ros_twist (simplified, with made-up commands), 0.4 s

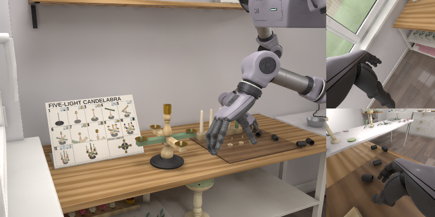R -120 -464 67, -35 -46 -81, -65 75 -14, 43, tips 15 18 125, 23 76 125, 5 76 125, -11 40 66, -27 38 60. L 317 326 304, -15 17 -97, -99 4 16, 96, tips 15 12 123, 26 -105 124, 5 -106 125, -16 -106 122, -40 -102 103. Base. Camera 652 1082 618, -18 -95 -26, -98 19 0

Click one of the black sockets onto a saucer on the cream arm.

right_twist: {linear: {x: -0.142, y: -0.027, z: 0.000}, angular: {x: 0.26, y: 0.17, z: 0.27}}
right_gripper: {position: 0.042}
right_thumb: {thumb_x: 0.000, thumb_y: 0.000, thumb_z: 0.000}
right_index: {index_x: 0.000, index_y: 0.000, index_z: 0.000}
right_middle: {middle_x: 0.000, middle_y: 0.000, middle_z: 0.000}
right_ring: {ring_x: 0.000, ring_y: 0.000, ring_z: 0.000}
right_little: {little_x: 0.000, little_y: 0.000, little_z: 0.000}
left_twist: {linear: {x: 0.000, y: 0.000, z: 0.000}, angular: {x: 0.00, y: 0.00, z: 0.00}}
left_gripper: {position: 0.096}
left_thumb: {thumb_x: 0.000, thumb_y: 0.000, thumb_z: 0.000}
left_index: {index_x: 0.000, index_y: 0.000, index_z: 0.000}
left_middle: {middle_x: 0.000, middle_y: 0.000, middle_z: 0.000}
left_ring: {ring_x: 0.000, ring_y: 0.000, ring_z: 0.000}
left_little: {little_x: 0.000, little_y: 0.000, little_z: 0.000}
cmd_vel: {linear: {x: 0.000, y: 0.000}, angular: {z: 0.000}}
